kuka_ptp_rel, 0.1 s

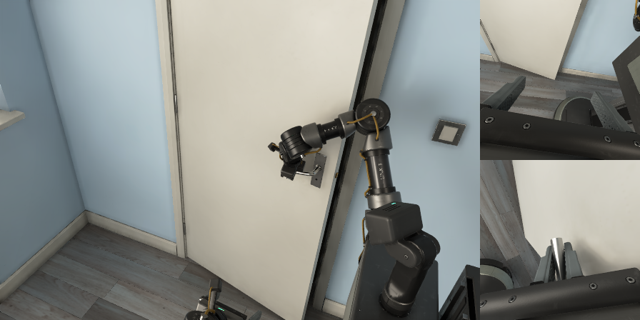R joints -20 144 17 115 -76 17 -43, 432 -535 975, 5 -49 -87, -4 -87 48, 16. L joints 81 41 -46 129 -66 24 -83, 398 71 982, -10 -82 -56, -99 9 3, 110. Torso joints 538. Camera 192 608 1841, 30 -76 -58, -92 -39 4

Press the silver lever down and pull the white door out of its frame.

R: PTP_REL {A1 1.29, A2 -0.33, A3 0.48, A4 2.10, A5 0.49, A6 -2.99, A7 3.54}
R: GRIP(0.0)
L: PTP_REL {A1 -0.02, A2 0.02, A3 0.00, A4 -0.04, A5 0.01, A6 0.03, A7 -0.06}
